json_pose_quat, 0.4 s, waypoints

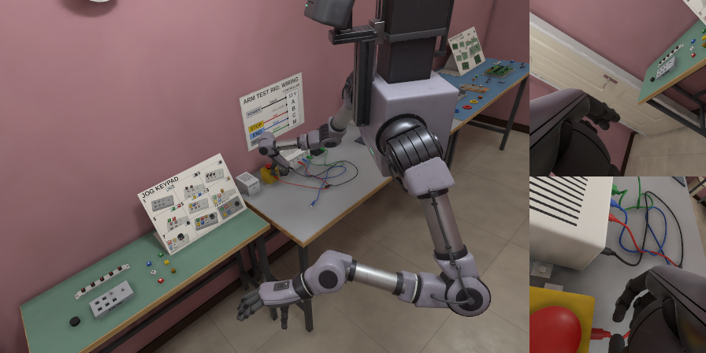R 370 -534 52, 30 17 -94, -94 -13 -32, 4, tips 15 32 108, 22 61 110, 5 43 74, -11 40 66, -27 37 59. L 442 383 264, 43 27 -86, -89 26 -37, 96, tips 15 12 123, 26 -105 124, 5 -106 125, -16 -106 122, -40 -102 103. Base. Camera 351 886 1067, 5 -82 -58, -99 2 -12
{"right": {"position": [0.370, -0.534, 0.052], "rotation": [0.166, -0.750, 0.638, -0.058], "gripper": 0.004, "thumb": [0.015, 0.032, 0.108], "index": [0.022, 0.061, 0.110], "middle": [0.005, 0.043, 0.074], "ring": [-0.011, 0.040, 0.066], "little": [-0.027, 0.037, 0.059]}, "left": {"position": [0.442, 0.383, 0.264], "rotation": [0.261, -0.609, 0.749, -0.032], "gripper": 0.096, "thumb": [0.015, 0.012, 0.123], "index": [0.026, -0.105, 0.124], "middle": [0.005, -0.106, 0.125], "ring": [-0.016, -0.106, 0.122], "little": [-0.040, -0.102, 0.103]}, "base": [0.000, 0.000, 0.000]}

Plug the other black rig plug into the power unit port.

{"right": {"position": [0.324, -0.486, 0.087], "rotation": [0.173, -0.877, 0.447, -0.034], "gripper": 0.007, "thumb": [0.015, 0.030, 0.108], "index": [0.022, 0.063, 0.110], "ring": [-0.011, 0.041, 0.065]}, "left": {"position": [0.442, 0.383, 0.263]}}
